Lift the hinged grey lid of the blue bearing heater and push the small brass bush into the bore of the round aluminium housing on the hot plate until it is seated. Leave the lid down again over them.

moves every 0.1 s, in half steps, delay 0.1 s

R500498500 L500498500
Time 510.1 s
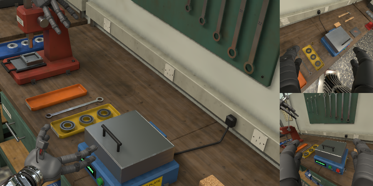C535 R468699470542507590590506457126t518426647i518574647m482574647r482426647e377743412 L448671595565573478493477403126t518574647i518426647m482426647r482574647e349653656

R508498488 L512498490506502500500t500496500i500504500m500504500r500496500
R521496469 L533500477516506501500t500493500i500508500m500508500r500492500
R528498461 L541504466520508503500t500490500i500510500m500510500r500490500
R525500467 L538508463518508503500t500489500i500510500m500510500r500490500
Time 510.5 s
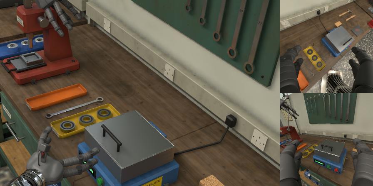C535 R471699466542507590590506457126t518426647i518574647m482574647r482426647e378742411 L453672592564575482490484402121t518569647i518432647m482432647r482568647e357654657

R519498475 L525508465514506501500t500491500i500510500m500510500r500490500
R513496477 L519508469514504499500t500493500i500510500m500510500r500490500
R515496475 L521510465514504501500t500495500i500504500m500504500r500496500
R519498475 L530518449518506503500t500495500i500504500m500504500r500496500e642568450
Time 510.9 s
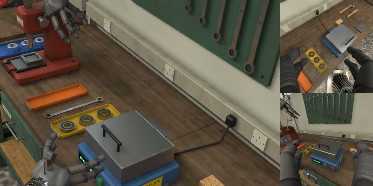C535 R475699460542507590590506457126t518426647i518574647m482574647r482426647e381739410 L458674585562577487486495401097t518557647i518444647m482444647r482556647e384666656

R519498475 L533526429524508503500t500498501i500511501m500511501r500489501e639536436
R511498480 L527532415528510501500t500504500i500501500m500501500r500499500e623506431
R502496490 L520538411528510501500t500502500i500500499m500500499r500500499e603486430
R498498498 L512546410528512501500t500497500i500502500m500502500r500498500e591480428
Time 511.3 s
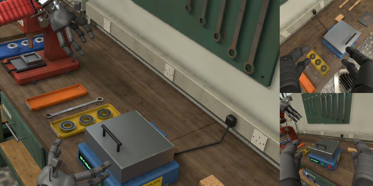C535 R479700455542507590590506457126t518426647i518574647m482574647r482426647e383737408 L465681570560580497480512403091t518556647i518449647m482449647r482551647e412674644

L506552410526512501500t500496499i500498499m500498499r500502499e579470427
R500498500 L494558412526512501500e571466423
L483560417528512501500i500497500m500497500r500503500e567458421
L473564425530512503500e560454414
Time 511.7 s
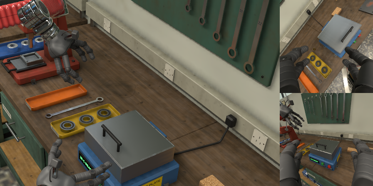C535 R479700455542507590590506457126t518426647i518574647m482574647r482426647e384737408 L466693551560580509472531409090t518553646i518447646m482447646r482553646e430669628

L467564433530512503500e552446406
L467566433532514503500e550446394
L479558433534514503500e543442380
L491554430532512505500e533440371
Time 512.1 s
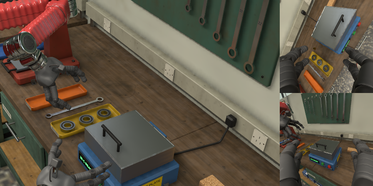C535 R479699455542507590590506457126t518426647i518574647m482574647r482426647e384737408 L460706537560577522463551422091t518553646i518446647m482446647r482554647e442658607

L501554420534512505500e524440355
L509550416532514503500e508444348
L513550416532514503500e494452346
L517556425532514503500e484474349
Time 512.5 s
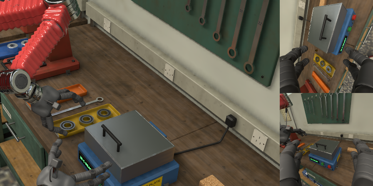C535 R479700455542507590590506457126t518426647i518574647m482574647r482426647e383737408 L461718520561571535455567441091t518553646i518446647m482446647r482554647e448645576

L525568433530512503500e487512371
L532578453524510503500
L539582480516508503500
L536572499508506500500e511562484
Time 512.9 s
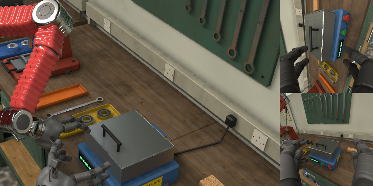C535 R479700455542507590590506457126t518426647i518574647m482574647r482426647e383737408 L467734508562564545450577460091t518553646i518446647m482446647r482554647e445646548

L528554509504504500500e512552504
L516530511e510532512
L506510506
hold
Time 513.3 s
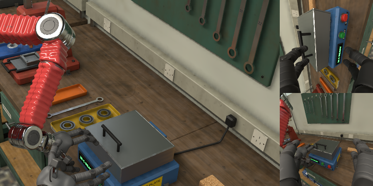C535 R479699455542507590590506457126t518426647i518574647m482574647r482426647e383737408 L473744510563563546449578464091t518553646i518446647m482446647r482554647e447657547

hold
hold
hold
hold
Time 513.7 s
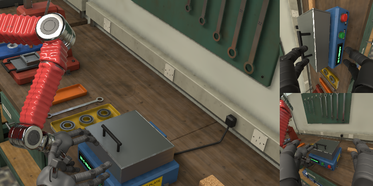C535 R479700455542507590590506457126t518426647i518574647m482574647r482426647e383737408 L473744510563563546449578463091t518553646i518446647m482446647r482554647e447657547

R496494502 L498494500
hold
hold
L500500504
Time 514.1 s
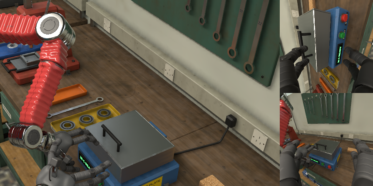C535 R479699456542507590590506457126t518426647i518574647m482574647r482426647e383737408 L473744510563563546449578463091t518553646i518446647m482446647r482554647e447657547

L514514513
L529530523
L539534532
L543528532
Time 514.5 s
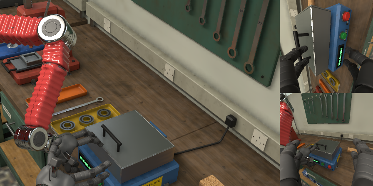C535 R479699456542507590590506457126t518426647i518574647m482574647r482426647e383737408 L477748513563563546449578463091t518553646i518446647m482446647r482554647e448659549

L541516532
L537500530
L523480519498500500500
L512464508498500502500
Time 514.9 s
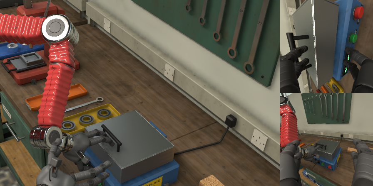C535 R479699456542507590590506457126t518426647i518574647m482574647r482426647e383737408 L486751519563563546449578463091t518553646i518446647m482446647r482554647e449660554

L512446510498500502500
L521434515
L531432523500500498500i500495499m500495499
L539436530502500496500i500494499
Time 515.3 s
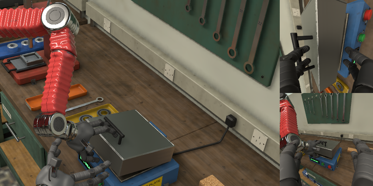C535 R478699455542507590590506457126t518426647i518574647m482574647r482426647e383737408 L489740521562564545448577463087t518553646i518450647m482450647r482554647e449654559

L541446532502500496500i500494499m500494499
L537458530502498498500i500494499m500495499
L525474521m500495499
hold
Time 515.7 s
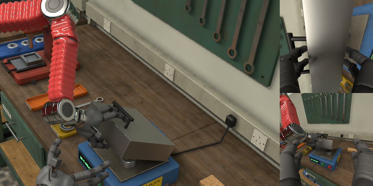C535 R478699455542507590590506457126t518426647i518574647m482574647r482426647e383737408 L496730526564561546451579464091t518553646i518446646m482446646r482554647e448647564

hold
L502496502m500498500
L502494502498500502500t500498500i500501500m500502500r500499500
L506486506496500504500t500494500i500506500m500506500r500495499
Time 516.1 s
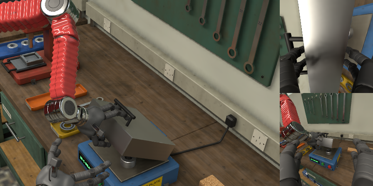C535 R478699455542507590590506457126t518426647i518574647m482574647r482426647e383737408 L496730527564561547451579464092t518553646i518445646m482445646r482554647e448646565

L508478508496500508500t500491500i500509500m500510500r500492499
L512472510494500508500t500490500i500510500m500511500r500490500
L512470508494500508500i500505500m500506500r500494500
L512472508494500508500t500495500i500505500m500505500r500494500
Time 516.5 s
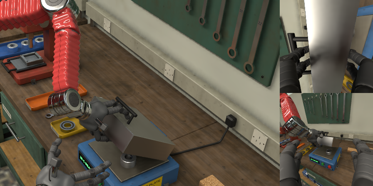C535 R478699455542507590590506457126t518426647i518574647m482574647r482426647e383737408 L498726528562565544447576462070t518543646i518457646m482457646r482546646e447643569

L510472508494500510500t500497500i500503500r500495500
L512470508494500508500t500497500i500512499m500512499r500485499
L510470508494500508500t500488498i500525495m500525495r500475496
L508470508494500508500t500484497i500528493m500528493r500473494
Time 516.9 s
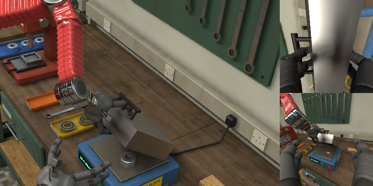C535 R479699456542507590590506457126t518426647i518574647m482574647r482426647e383737408 L500721529558570541443571459059t518541646i518465646m482465646r482536646e446641574

L508470508496500508500t500499501i500493501m500493501r500507502
L508468508496500506500i500491501m500491501r500513503
L504474504i500490501m500490501r500517503
Lt500501500i500495500m500495500r500509500
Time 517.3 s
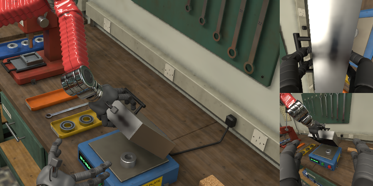C535 R479699455542507590590506457126t518426647i518574647m482574647r482426647e383737408 L502716531555573540440568457062t518540647i518462647m482462647r482537647e445638578

Li500500499m500500499r500501500
L498496500500500500500t500499500i500502500m500502500r500497500
L510474508
L525446521498500504500t500498500i500501500
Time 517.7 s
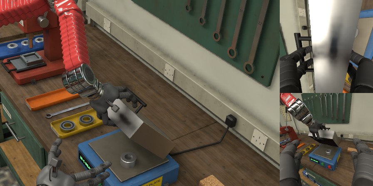C535 R479699456542507590590506457126t518426647i518574647m482574647r482426647e383737408 L503715531555574540440568458065t518541647i518460647m482460646r482541647e445638578

L539428530498498502500t500497500
L543426534500498498500t500496500
L543434534502500494500
L547438536504500492500t500496500
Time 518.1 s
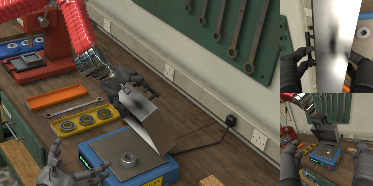C535 R479699456542507590590506457126t518426647i518574647m482574647r482426647e383737408 L511701537555573540440568457063t518540647i518461647m482461647r482539647e443634583

L552440540506500488500
L554444540509500486500t500497499
L554452540509500486500t500497499
L556458542509500486500
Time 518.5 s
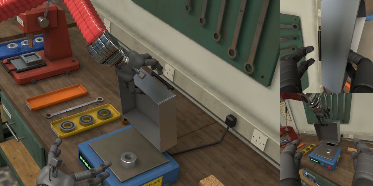C535 R479699456542507590590506457126t518426647i518574647m482574647r482426647e383737408 L523690546561566544446575461062t518539647i518461646m482461647r482539647e441631585

L550466540508500488500
L545474534506500490500
L531482525504502494500
L519486517502502496500
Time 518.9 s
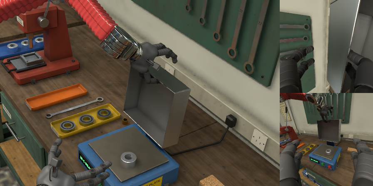C535 R479699456542507590590506457126t518426647i518574647m482574647r482426647e383737408 L534684554565559548452581466062t518539646i518461646m482461647r482539647e441632585

L510490510
hold
hold
L494502498t500498500i500499500m500499500r500501499
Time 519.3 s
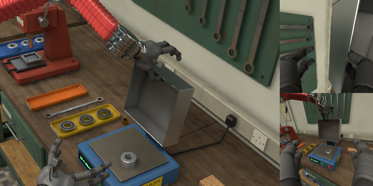C535 R479699456542507590590506457126t518426647i518574647m482574647r482426647e383737408 L537684556566557548453582467062t518539646i518461646m482461647r482539647e442632585

L488510494t500499500i500497500m500498500r500502499
L469512481t500501500
L449510468t500503500i500498500
L432510459496500500500m500499500r500501500
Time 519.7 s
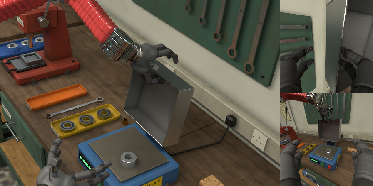C535 R479699456542507590590506457126t518426647i518574647m482574647r482426647e383737408 L533686553567557548453582467064t518539646i518459646m482459647r482541646e442632585

L420516461492498500500t500502500
L409528474486498499500
L402538486480498501500
L400544490476498501500
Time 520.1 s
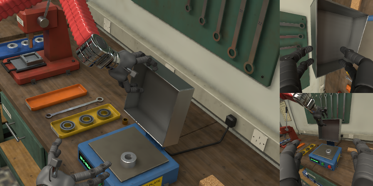C535 R479699455542507590590506457126t518426647i518574647m482574647r482426647e383737408 L515691546567560544454580461066t518541646i518459646m482459647r482541646e440630588

L398546490474498501500
L398548490474498501500
L398548492474496501500
L400550494474496503500
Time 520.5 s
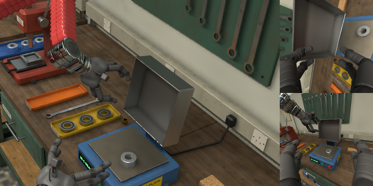C535 R479699455542507590590506457126t518426647i518574647m482574647r482426647e383737408 L494701543567567532455571446066t518541646i518459646m482459647r482541646e438631598

L404552498472498503500
L419560519470498501500
L436568541466498501500
L471570565464498503500
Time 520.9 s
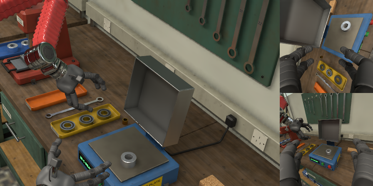C535 R479699455542507590590506457126t518426647i518574647m482574647r482426647e383737408 L475714544566573518455557431067t518541646i518459646m482459647r482541646e436638607

L505562580466498503500e433570621
L526556589470498501500e415576621
L536548590474498499500e405592610
L542546592476498499500e404584590
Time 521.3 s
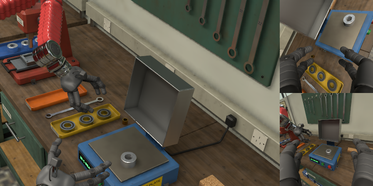C535 R479699456542507590590506457126t518426647i518574647m482574647r482426647e383737408 L477728561565576501456539419067t518541646i518459646m482459647r482541646e423653633

L546546594476498499500
L546546594476498499500
L544548592474500499500
L546546590474500499500
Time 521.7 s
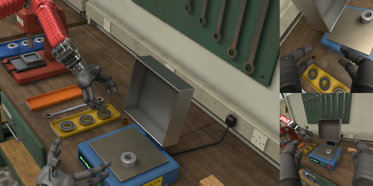C535 R478699456542507590590506457126t518426647i518574647m482574647r482426647e383736408 L487738580565575489458524413067t518541646i518459646m482459647r482541646e404667648

L544546590476498501500
L544552590476498501500
L543558584476498499500e494516502
L533570565482498497500e514522493
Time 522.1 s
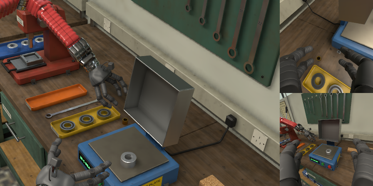C535 R478699456542507590590506457126t518426647i518574647m482574647r482426647e383736408 L497749599565572476458507409067t518541646i518459646m482459647r482541646e396671652

L524580547488498498500e527524487
L513572525494500500500e529526485
L504554508
L498528502
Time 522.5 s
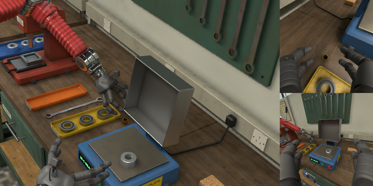C535 R479699456542507590590506457126t518426647i518574647m482574647r482426647e383737408 L502765607565570471459500409067t518541646i518459646m482459647r482541646e400675650

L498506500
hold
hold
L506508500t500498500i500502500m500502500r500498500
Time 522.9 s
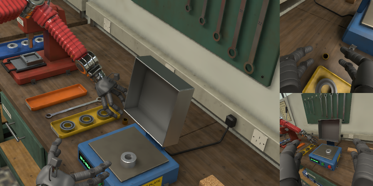C535 R478699456542507590590506457126t518426647i518574647m482574647r482426647e383737408 L501768607566570471459500409067t518541646i518459646m482459647r482541646e402677649

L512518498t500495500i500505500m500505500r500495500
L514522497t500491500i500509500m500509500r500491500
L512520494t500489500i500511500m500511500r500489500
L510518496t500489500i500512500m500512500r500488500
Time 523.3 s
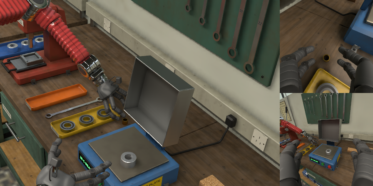C535 R479699456542507590590506457126t518426647i518574647m482574647r482426647e383737408 L504772607566570471459500409055t518535646i518464647m482464647r482536646e405679648

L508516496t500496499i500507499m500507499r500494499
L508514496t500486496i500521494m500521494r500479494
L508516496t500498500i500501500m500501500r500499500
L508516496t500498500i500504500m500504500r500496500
